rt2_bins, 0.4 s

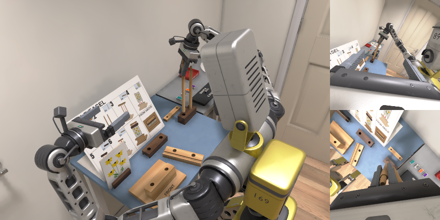R 468 -262 1101, 16 26 -95, 85 -53 0, 15. L 373 228 1241, 13 -99 -7, -97 -14 18, 110. Base. Camera -135 559 1722, 51 -58 -64, -78 -63 -5

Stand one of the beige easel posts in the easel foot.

0 123 147 132 129 130 128 255 128 128 128 128 128 128 0 128 128 128
